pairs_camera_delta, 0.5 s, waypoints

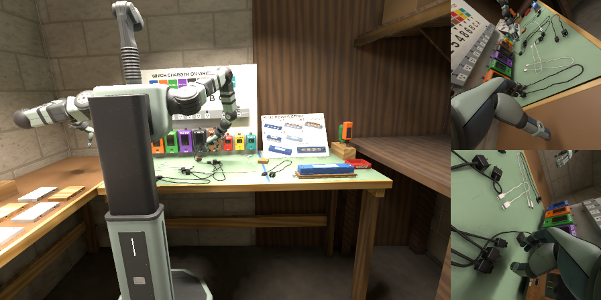R -78 1 1427, 10 84 53, -98 0 19, 33, tips 13 17 104, 20 62 106, 5 62 105, -8 34 55. L -728 -27 1309, 5 96 26, -92 15 -36, 81, tips 13 10 103, 18 -89 104, 3 -90 105, -11 -90 102. Base. Camera 447, -5 -97 -25

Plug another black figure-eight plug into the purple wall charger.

R: position x=+2 y=+7 z=-8 rotation rx=-0.6 ry=-21.8 rz=-5.9 grip=-1 thumb thumb_x=+0 thumb_y=+0 thumb_z=+0 index index_x=+0 index_y=+0 index_z=+0 middle middle_x=+0 middle_y=+1 middle_z=+0 ring ring_x=+0 ring_y=+0 ring_z=+0 | L: position x=+0 y=+0 z=+0 rotation rx=+0.0 ry=+0.0 rz=-0.1 | base forward=+0 left=+0 turn_left=+0.0
